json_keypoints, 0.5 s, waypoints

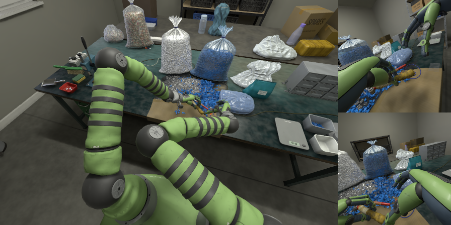R 636 -85 182, 47 51 -72, 81 -57 13, 97, tips 15 -15 144, 23 97 144, 6 98 143. L 664 31 103, 10 -35 -93, -71 63 -31, 12, tips 18 -59 143, 25 -86 145, 6 -85 146. Camera 45 23 838, 58 17 -79, 28 -96 0
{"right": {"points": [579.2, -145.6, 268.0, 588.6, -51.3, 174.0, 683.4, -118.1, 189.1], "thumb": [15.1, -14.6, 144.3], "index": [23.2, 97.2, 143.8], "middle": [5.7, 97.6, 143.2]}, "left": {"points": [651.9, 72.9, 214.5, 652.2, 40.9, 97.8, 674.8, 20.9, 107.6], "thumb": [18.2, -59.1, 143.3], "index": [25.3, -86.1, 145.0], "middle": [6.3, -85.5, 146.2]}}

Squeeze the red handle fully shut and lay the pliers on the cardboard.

{"right": {"points": [529.9, -221.9, 335.8, 537.7, -126.6, 241.7, 635.0, -195.1, 257.0], "thumb": [15.0, -16.7, 142.4], "index": [23.1, 97.8, 143.7], "middle": [5.6, 98.4, 143.2]}, "left": {"points": [633.3, 64.1, 152.0, 636.4, 33.0, 35.7, 651.1, 20.5, 41.2], "thumb": [20.7, -81.7, 134.2], "index": [24.6, -71.0, 143.5], "middle": [6.7, -74.3, 144.2]}}
